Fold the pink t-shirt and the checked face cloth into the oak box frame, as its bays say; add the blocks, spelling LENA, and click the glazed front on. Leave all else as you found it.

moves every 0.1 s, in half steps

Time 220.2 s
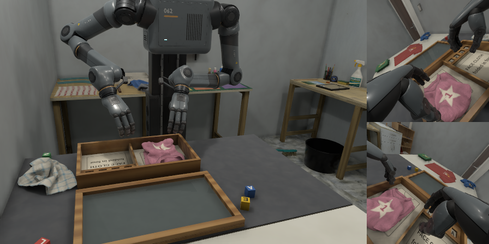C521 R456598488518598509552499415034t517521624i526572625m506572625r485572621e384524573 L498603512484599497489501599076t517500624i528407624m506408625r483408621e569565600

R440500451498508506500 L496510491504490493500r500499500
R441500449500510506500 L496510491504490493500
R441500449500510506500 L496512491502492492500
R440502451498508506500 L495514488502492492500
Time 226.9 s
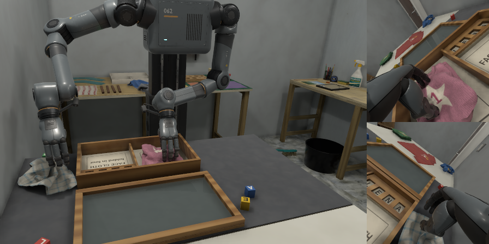C521 R413610449507600503540500408026t517527623i526569624m506569624r485569621e380518545 L492625497499600502475498597064t517491624i527410626m506412624r484415621e551568583

R504536486500484500500 L499464502496500499500r500502500
R503538488500486500500 L504462501498502501500t500508500i500497500m500495500r499492500
R504536493501490498500 L508462502
R503522497500494500500 L507476504499502502500i500497500
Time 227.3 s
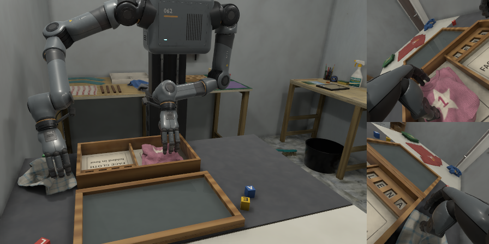C521 R414618447508600504550500413028t517524623i526569625m506569625r485569621e383522538 L493617497499600500476500597073t517497624i528408625m506408625r484410621e552568585

L503492503
hold
R500500500 L500500500
R500502500 L502496501
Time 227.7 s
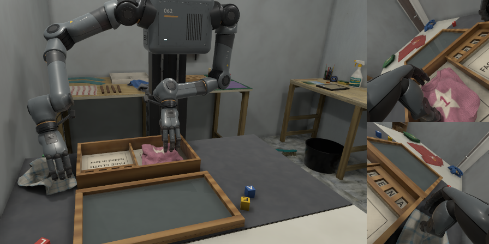C521 R414619447507600504550500414028t517524623i526569625m506569625r485569621e383523538 L493616498498600500476500597076t517500624i528407625m506407624r483407621e552568585

R501506498500498500500 L506490502
R502512499 L508482502499500502500
R502516499500496500500 L512476501499502504500
R502518499500496500500 L516474502
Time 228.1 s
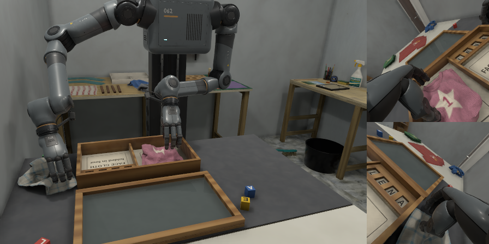C521 R414622446507600505552500415028t517524623i526569625m506569625r485569621e384525537 L495612498497600499477500597076t517500624i528407625m506407624r483407621e554568587

R501520498500496500500 L517472505499502502500
R500520500500496500500 L519472507499502504500
R502518499 L521474508499502504500
R500518500 L525476509499502504500
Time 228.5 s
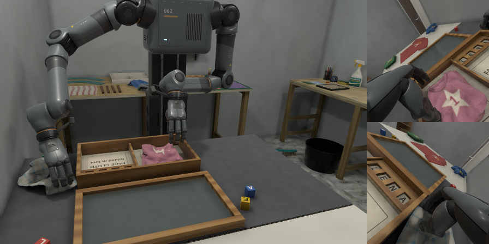C521 R414626446507600505554500416028t517524623i526569625m506569625r485569621e386528536 L499606499494600499478500598076t517500624i528407625m506407624r483407621e557568590

R500518500 L527478509499502504500
R502516501 L527480509499504504500
R500514500 L525484509499504504500
R499512502 L521488508499502504500
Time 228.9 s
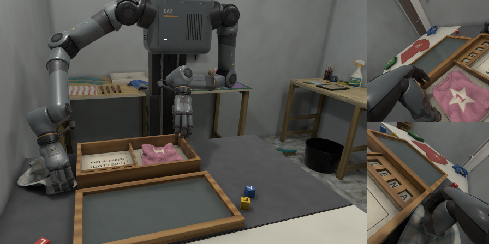C521 R414629446507600505554500416028t517524623i526569625m506569624r485569621e388531535 L504602501491600498481500598076t517500624i528407625m506407624r483407621e562567593

R499510502 L517492505
L510494503499500502500
hold
Rm500502501
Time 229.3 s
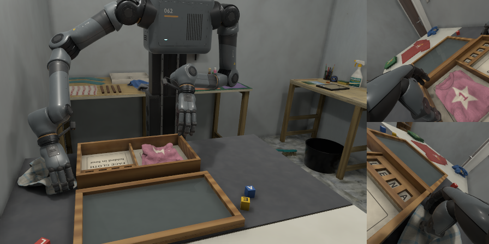C521 R414630445507600504554499416028t517524623i526569625m506568624r485569621e388532535 L507600502489599498481500598076t517500624i528407625m506407624r483407621e564567595

L499502498
Rr500499500 Le506500493
R497508503t500504500i500496500m500497501r500495500
hold
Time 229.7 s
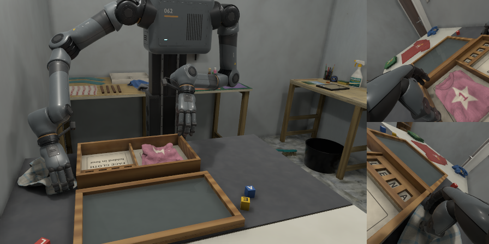C521 R414630445507600504554499416025t517526623i525567625m506567624r486567621e388532535 L507601502489599498481500598076t517500624i528407625m506407624r483407621e565567595

R497508505i500495500r500495500
Rt500504500i500495500m500497501r500495500
Ri500495500m500497501r500495500
Rt500503500i500495500m500497501r500495500
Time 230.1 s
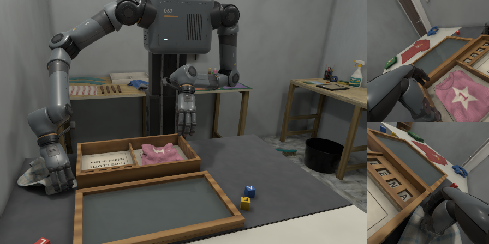C521 R414630445507600504554499416017t517529623i525562625m506564624r486561621e388531535 L507600502489599498481500598076t517500624i528407625m506407624r483407621e565567595

Rt500504500i500495500m500496501r500495500
Rt500504500i500495500m500496501r500495500
Rt500504500i499495500m500496501r500495500
Rt500505500i499494500m500502500r500495500
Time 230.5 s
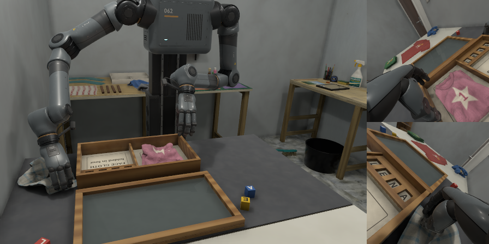C521 R414629445507600504554499416010t517532624i524557625m506559624r487555621e388531535 L507600502489599498481500598076t517500624i528407625m506407624r483407621e565567595

Rt500505500i499494500r500494500
Rt500505500i499494499r501494500
Rt500506500i499493499
Rt500506500
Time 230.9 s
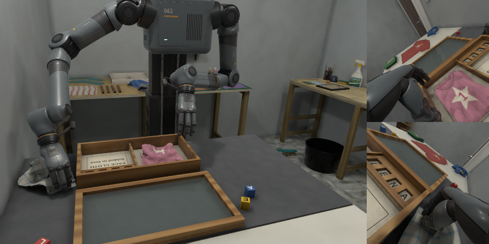C521 R414629446507600504554500416004t517537624i524551625m506562624r487548621e388531536 L507600502489599498481500598076t517500624i528407625m506407624r483407621e565567595

hold
Rt500510497i499494498m500498500r500502500
Rt502521492i499487495m500494499r500501500
Rt503530486i498482492m500491497
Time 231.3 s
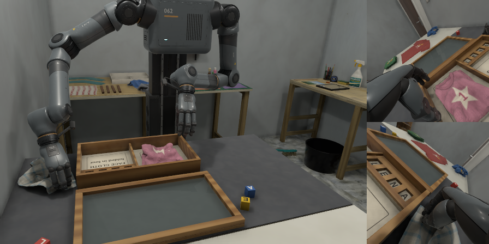C521 R414629446507600505554500416001t517538624i524551625m506560624r487549621e388531536 L507600502489599498481500598076t517500624i528407625m506407624r483407621e565567595

hold
Rr500499500
Rt506520490i499484492m500497499
hold
R497506503
Ri499485493
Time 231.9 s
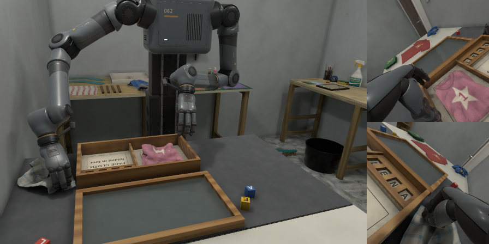C521 R414630446507600504554500416000t513547621i524548624m506556623r487548621e388531535 L507600502489599498481500598076t517500624i528407625m506407624r483407621e565567595

hold
hold
R497504505
hold
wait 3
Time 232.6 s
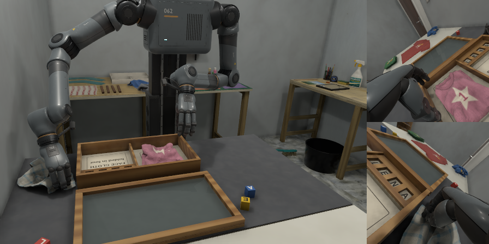C521 R414630446507600504554500416000t513547621i523547624m506557623r487548621e388531536 L507600502489599498481500598076t517500624i528407625m506407624r483407621e565567595

R497494505
R494484507
R495474503
R497472503
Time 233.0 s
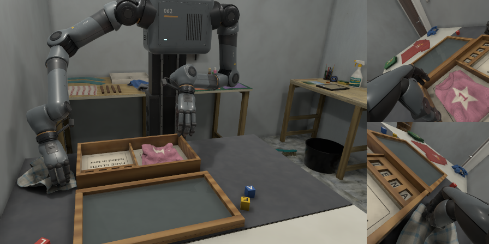C521 R413627447507600505554500416000t512547621i523546623m506557623r487548621e386529537 L506601502490599498481500598076t517500624i528407625m506407624r483407621e565567595

R497472503
R497474503
R495474503
R497476503
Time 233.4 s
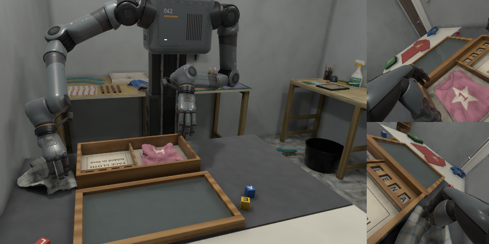C521 R412621448507600505554500416000t512547621i523546623m506557623r487548621e383524538 L507601502489599498481500598076t517500624i528407625m506407624r483407621e565567595

R497486503i499490494r500503500
hold
Rt506513495i499493496m500497499
Rt505504498i500498499m500499500
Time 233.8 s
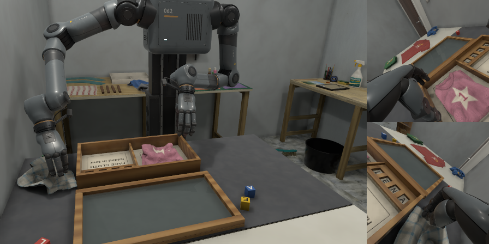C521 R412619448507600505554500416000t513548620i524547623m506558623r487551621e383523539 L507601502489599498481500598076t517500624i528407625m506407624r483407621e565567595

Rt503500500i500500501m500501501r500501500
R502500501t502493501i500506501m500504501r499506500
R502500501498502499500t500482502i501516502m500509501r499513501
R502502499498504501500t500476502i502523502m500513501r498518501
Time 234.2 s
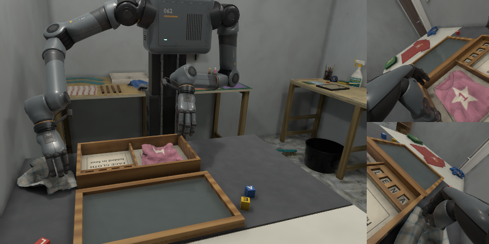C521 R412619448507600505554500416000t513545621i524551624m506560625r487554621e383523539 L507601502489599498481500598076t517500624i528407625m506407624r483407621e565567595

R502506499497506503500t502478501i502520500m500512500r499512500
R502508499495508503500i501511499r499507499
R504512501496508501500r499506499e501504504
R504514501496506501500t501498501
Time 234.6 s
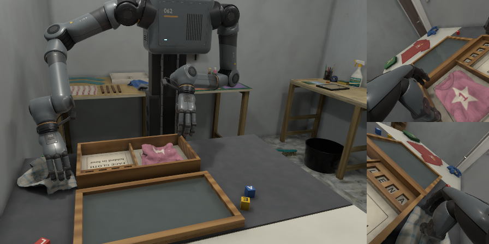C521 R413621448506600501549498413037t515520622i526573625m506574625r485570621e383523540 L507601502489599498481500598076t517500624i528407625m506407624r483407621e565567595

R502514499495506503500t501500501m500499500
R504516501496506501500t502501501i500499500m500499500r500501500
R504516501498504501500
R504520499498502501500
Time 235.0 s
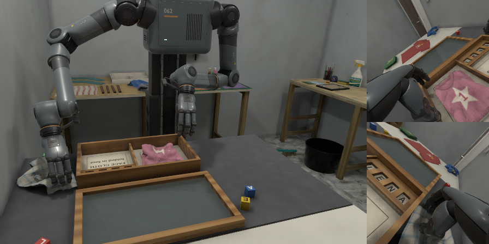C521 R413624448505600499546497411036t517520624i526573625m506573625r485573621e384527542 L507601502489599498481500598076t517500624i528407625m506407624r483407621e565567595

R502524499
R500524500
R500518500
R500514500
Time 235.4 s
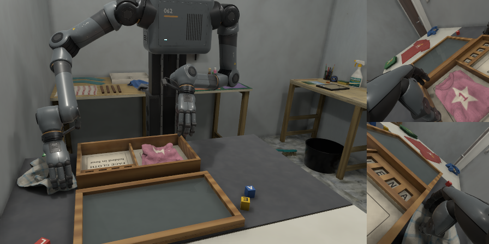C521 R413629447505600498545496411036t517521624i526573625m506573625r485573621e386531541 L507601502489599498481500598076t517500624i528407625m506407624r483407621e565567595

R500510500
hold
hold
Rt500501500
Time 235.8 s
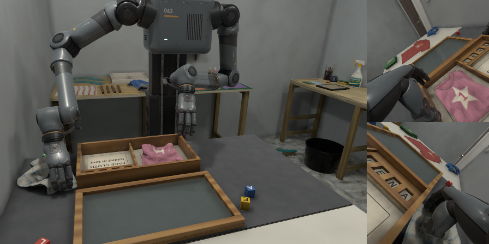C521 R413629447504600498545496411036t517520624i526573625m506573625r485573621e387531541 L507600502489599498481500598076t517500624i528407625m506407624r483407621e565567595

hold
Rt500503500i500496500m500497500r500497500
Rt500505500i499494500m500495500r500495500
Ri499494500m500495500
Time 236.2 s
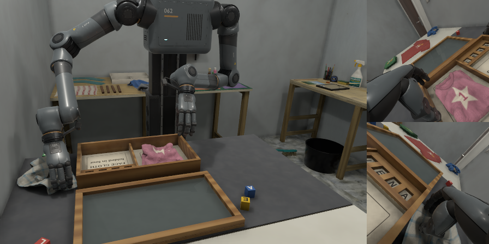C521 R413629447504600498545496411032t517521624i525568625m506570625r485570621e387531541 L507600502489599498481500598076t517500624i528407625m506407624r483407621e565567595

Rt500505500i499493500m500495500r500495500
Rt500506500i499493500m500495500r500495500
Rt500501500i499493500m500495500r500495500
Ri499493500m500495500r500495500
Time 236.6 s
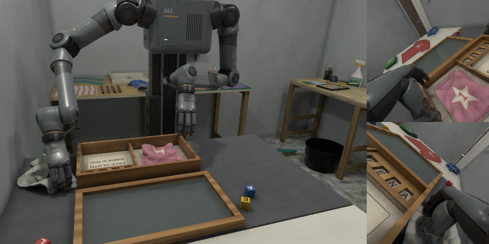C521 R413629447504600498545496411025t517522624i525561625m506564625r486565621e386531541 L507600502489599498481500598076t517500624i528407625m506407624r483407621e565567595

Ri499493500m500495500r500495500
Ri499493500m500495500r500495500
Ri499492499m500495500r500495500
Ri499492499m500494500r500495500
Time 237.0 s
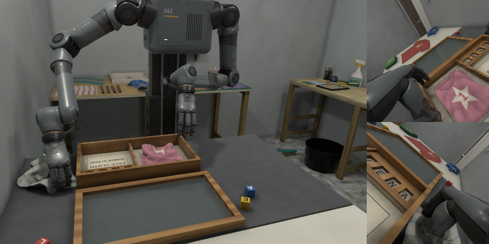C521 R413629447504600498545496411018t517521624i524552625m506558625r486558621e387531541 L507600502489599498481500598076t517500624i528407625m506407624r483407621e565567595

Rm500494500r500495500
R499508502500500500500m500494500r500495500
Rm500494500r500495500
Rm500494500r500494500
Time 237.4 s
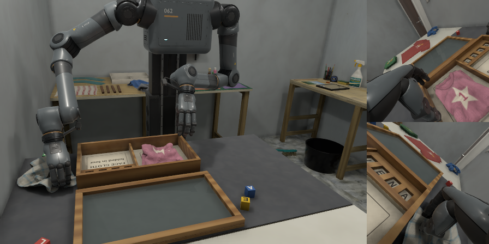C521 R413629447504600498545496411011t517521624i523546624m506550625r487552621e387531541 L507600502489599498481500598076t517500624i528407625m506407624r483407621e565567595

Rt500512498i500498499m500499499r500495500
R499508502t501523495i499492496m500497497
Rt503531491i499488494m500495496
Rt503528491i499490495m500494497
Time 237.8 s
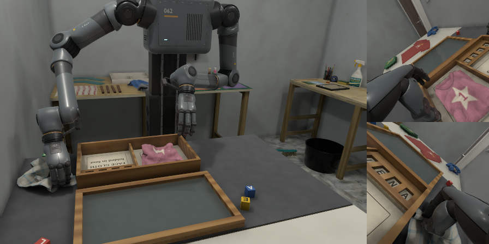C521 R413630447504600498545496411000t517530623i523544623m506546622r487548621e387531541 L507600502489599498481500598076t517500624i528407625m506407624r483407621e565567595

hold
Rt503526491m500496499
Rt503526490m500495498
hold
R500502500t503526490m500495498
R499496502
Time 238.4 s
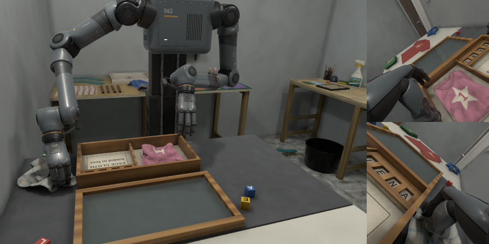C521 R413630447504600498545496411000t517532623i523545623m506545623r487548621e386531541 L507600502489599498481500598076t517500624i528407625m506407624r483407621e565567595

R498486501
R498476501t503527490
R498470501
R497468503
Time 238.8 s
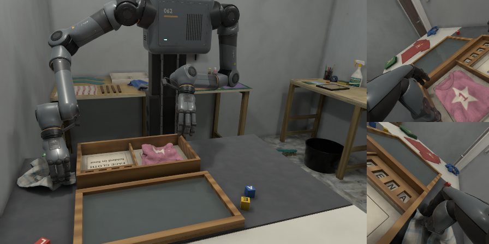C521 R413625448504600498546496411000t517532623i523545623m506545623r487548621e385528542 L507601502490599498481500598076t517500624i528407625m506407624r483407621e565567595

R493466502
R493468504m500494497
R493468504
R493470504
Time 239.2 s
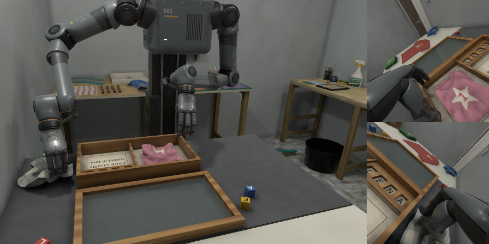C521 R412618449504600498545496411000t517532623i523545623m506545623r487548621e382523544 L507601502489599498481500598076t517500624i528407625m506407624r483407621e565567595

R491470504
R491474504
R493480502501500498500
R495486503
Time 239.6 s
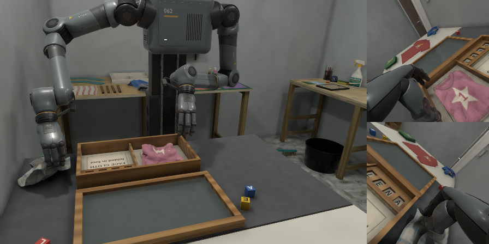C521 R410613449505600498545496411000t517532623i523545623m506545623r487548621e380517544 L507601502489599498481500598076t517500624i528407625m506407624r483407621e565567595

hold
hold
R500500500
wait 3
R500494500 L500494500
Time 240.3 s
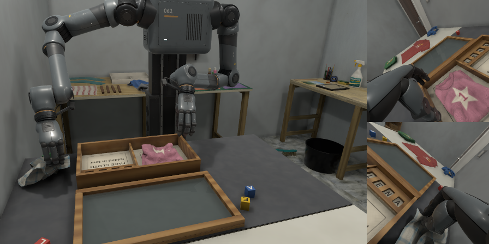C521 R410612449505600498546496411000t517532623i523545623m506545623r487548621e379516544 L507601502489599498481500598076t517500624i528407625m506407624r483407621e565567595

R500480500e500480500 L500480500e500482500
R500464500e500464500 L500464500e500464500
R500452500e500454500 L500452500e500456500
R499450502e498452501 L501450502e498458499
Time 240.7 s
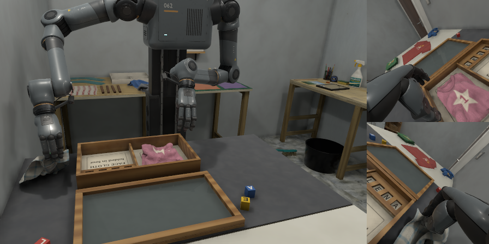C521 R409605449505600498546496411000t517532623i523545623m506545623r487548621e379509544 L507593502489599498481500598076t517500624i528407625m506407624r483407621e565561594

R500454500e498454499 L502454501e500458500
R502458501e500460500 L500460500e500458500
R500458500e500460500 L500460500e500458500
R500458500e500458500 L500458500e500458500
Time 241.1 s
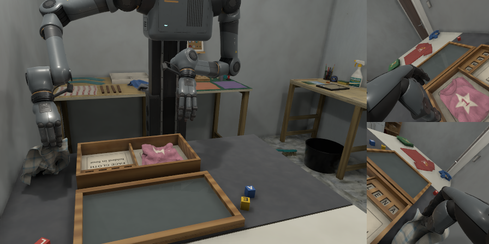C521 R410596449505600498546496411000t517532623i523545623m506545623r487548621e379499545 L507585502490599498481500598076t517500624i528407625m506407624r483407621e565552594

R500462500e501462498 L500462500e500458500
R502474501e503470497 L500472500e502460501
hold
R500498500
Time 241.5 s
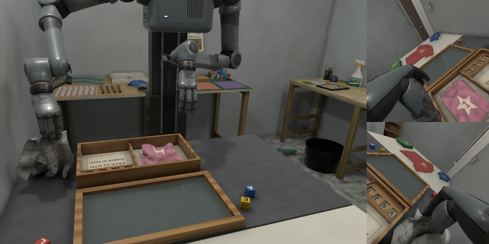C521 R410589449505600498546496411000t517532623i523545623m506545623r487548621e379493544 L507578502489599498481500598076t517500624i528407625m506407624r483407621e565544594

hold
hold
hold
hold
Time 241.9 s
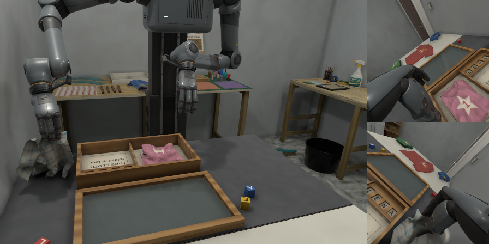C521 R410589449505600498546496411000t517532623i523545623m506545623r487548621e379493544 L507578502490599498481500598076t517500624i528407625m506407624r483407621e565544594

R496488499500502500500 L505500503499500502500t500497500i500503500m500503500r500503500
R494476498 L512500503498500506500t500495500m500502500
R492462498498502499500 L519500505497500510500t500499500i500501500m500502500r500501500
R490450497497502497500 L527498509496500514500t500497500i500502500m500502500r500501500
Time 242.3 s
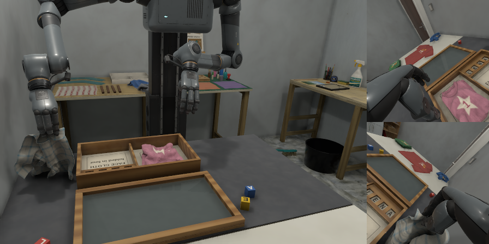C521 R408585449505600498544496411000t517532623i523545623m506545623r487548621e378489545 L508578502485599497481500598071t517497624i528409625m506409625r484410621e567544597

R490442497497504497500 L534500511496500515500t500488500i499508500m500505500
R492436498499504498500 L540500513497500518500t500498500i500502500m500501500
R494436498499504498500 L542500513497500518500t500503500i500498500m500499500
R497436497497504497500 L544500514495500517500
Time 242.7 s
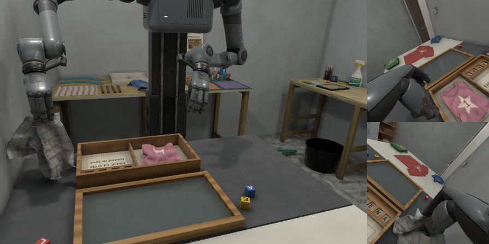C521 R407572449507600495542493410000t517532623i523545623m506545623r487548621e376478547 L516578505473596495481500598065t517493624i527412625m506411625r484410621e575540605

R499436498497502497500 L548500515495500517500i500498500
R501436498497502495500e496492532 L550500515495498519500e547466541
R506436493495502495500e498516539 L554500516495498519500
R509436490495500495500e500530537 L558500517494498521500
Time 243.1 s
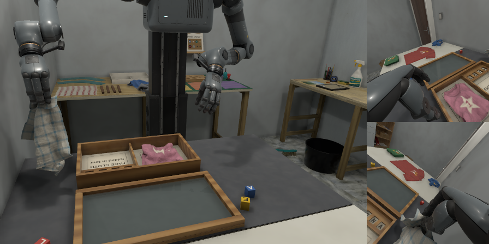C521 R407558448510599492540489409000t517532623i523545623m506545623r487548621e375476553 L526578508460591492480500598070t517496624i527410625m506410624r484410621e585533614

R514438487495498495500e502528525 L559500518496496522500
R517438484495500495500 L561502518496496522500
R521444483495500495500 L562502516494496521500
R525448484495498495500 L562502516494496521500
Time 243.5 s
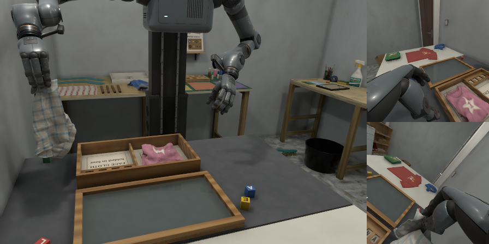C521 R411544445514598488540484410000t517532623i523545623m506545623r487548621e376479557 L539578511446583487478500598070t517496624i527410625m506410624r484410621e595523622

R531450485496496493500 L561504518494496521500
R537454487498494491500 L561502518494498521500
R542460490498494493500 L558502517495498519500
R542466490497494495500 L550502513495496517500
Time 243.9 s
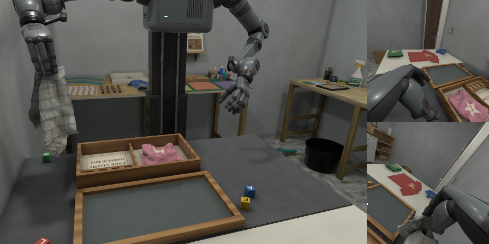C521 R419534442520597487542479412000t517532623i523545623m506545623r487548621e376479555 L551578515434573483476500597070t517496624i527410625m506410624r484410621e604511625

R533474492499496496500 L539502510496496514500
R526482495499496496500 L529500508497498510500
R513492497 L515500504498500506500
hold
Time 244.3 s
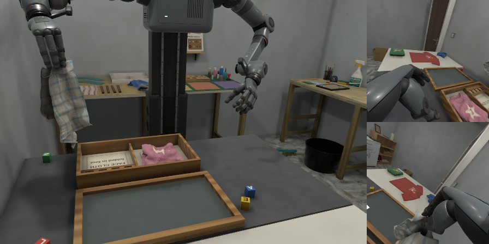C521 R424530441522597487545478413000t517532623i523545623m506545623r487548621e376479553 L558578517428567481474500597070t517496624i527410625m506410624r484410621e609505624

hold
hold
R500498500
hold
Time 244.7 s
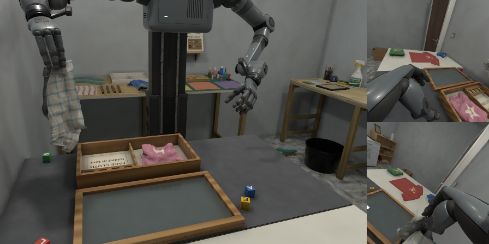C521 R424530441522597487544478413000t517532623i523545623m506545623r487548621e376479553 L558578516428567481474500597070t517496624i527410625m506410624r484410621e609505624

hold
hold
hold
hold
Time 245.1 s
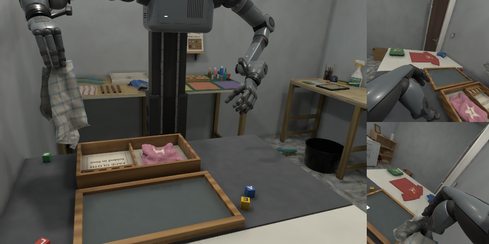C521 R424530441522597487544478413000t517532623i523545623m506545623r487548621e376479553 L558578516428567481474500597070t517496624i527410625m506410624r484410621e609505624

hold
hold
hold
hold
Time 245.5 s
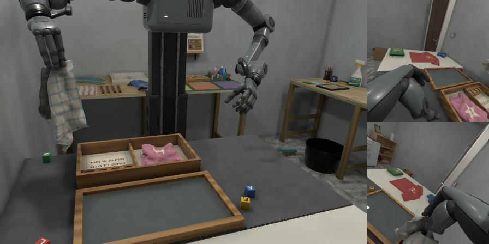C521 R424530441522597487544478413000t517532623i523545623m506545623r487548621e376479553 L558578516428567481474500597070t517496624i527410625m506410624r484410621e609505624

hold
hold
hold
hold
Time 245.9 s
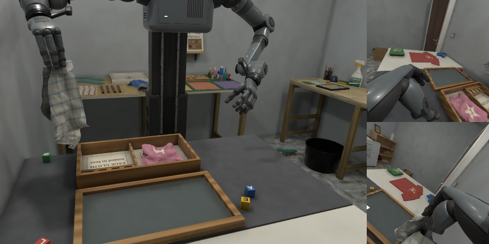C521 R424530441522597487544478413000t517532623i523545623m506545623r487548621e376479553 L558578516428567481474500597070t517496624i527410625m506410624r484410621e609505624

hold
hold
hold
hold
